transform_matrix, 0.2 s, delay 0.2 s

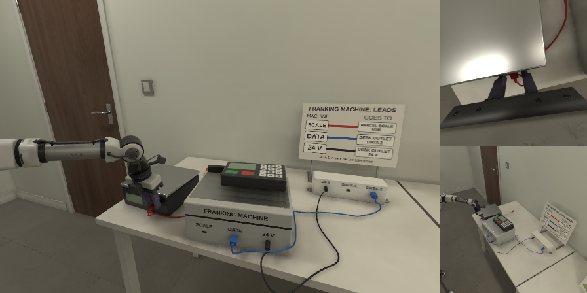R 796 30 58, 24 -4 -97, -16 -99 0, 32. Base. Camera 255 -381 455, 92 27 -30, 27 -96 -2
matrix: 0.958 -0.161 0.236 0.796 -0.156 -0.987 -0.037 0.030 0.238 -0.002 -0.971 0.058; gripper: 0.032
base: 0.000 0.000 0.000

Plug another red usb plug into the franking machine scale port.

matrix: 0.958 -0.161 0.236 0.794 -0.156 -0.987 -0.037 0.031 0.239 -0.002 -0.971 0.120; gripper: 0.038
